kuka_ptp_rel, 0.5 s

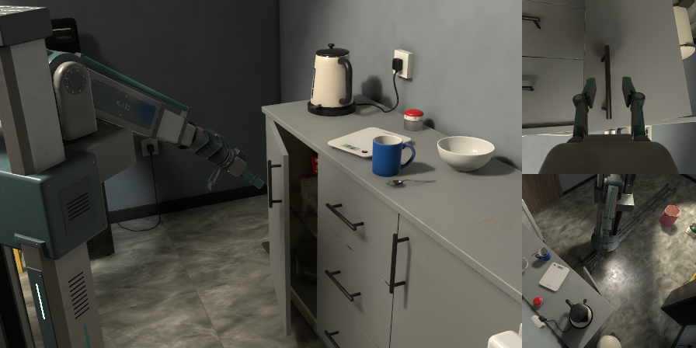R joints 9 58 89 34 -48 -22 62, 674 -157 251, 60 -37 -71, 52 85 0, 44. Torso joints 668. Base. Camera -828 -956 1004, 82 42 -39, 45 -89 -3

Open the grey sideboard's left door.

PTP_REL {A1 1.75, A2 1.25, A3 16.9, A4 17.6, A5 4.47, A6 0.16, A7 -5.70}
GRIP(4.1)
